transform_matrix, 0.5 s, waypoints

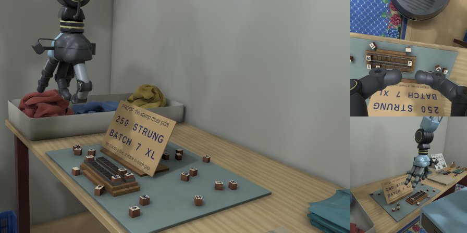R 432 59 222, 0 0 -100, -32 95 0, 20, tips 0 -23 158, 30 124 157, 0 20 160, -30 121 160. Base. Camera 288 -922 443, 40 88 -25, 92 -39 8
matrix: -0.947 -0.321 0.001 0.432 -0.321 0.947 -0.001 0.059 -0.001 -0.001 -1.000 0.222; gripper: 0.020; thumb: 0.000 -0.023 0.158; index: 0.030 0.124 0.157; middle: 0.000 0.020 0.160; ring: -0.030 0.121 0.160
base: 0.000 0.000 0.000

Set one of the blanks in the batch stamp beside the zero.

matrix: -0.948 -0.316 -0.024 0.446 -0.317 0.945 0.086 0.064 -0.005 0.089 -0.996 0.059; index: 0.030 0.124 0.158; ring: -0.030 0.126 0.156
